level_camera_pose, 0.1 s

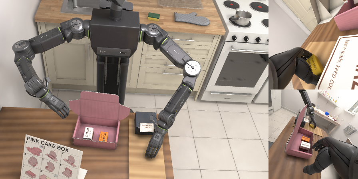R -256 1125 900, 7 98 16, 92 0 -40, 60, tips 12 3 105, 17 75 105, 3 75 105, -10 76 102, -23 78 91. L 222 1298 808, -5 99 -11, 45 12 88, 70, tips 13 -2 105, 18 -86 105, 3 -82 105, -11 -82 102, -23 -80 89. Base. Camera 2148, 7 72 69, 99 -10 0
R436781475507598516592500460060t500500500i500500500m500500500r500500500l500500500 L556824452495599489545512588070t500500500i500500500m500500500r500500500l500500500 B500500500

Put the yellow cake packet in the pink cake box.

R436781475507598516592501460060 L556820452495599489545512588055t501482500i500508502m500507500r500504501
